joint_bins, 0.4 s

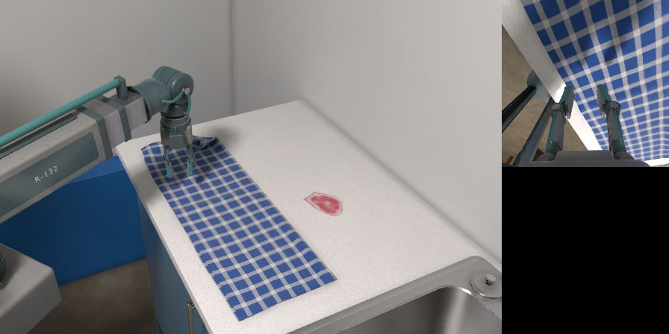R joints 11 94 36 36 0 -94 -47, 571 -101 979, 0 0 -100, 59 -81 0, 36. Torso joints 681. Base. Camera -268 -745 1726, 72 38 -58, 47 -88 1

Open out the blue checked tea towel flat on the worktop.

140 126 119 119 127 130 73 96 128 128 128 128
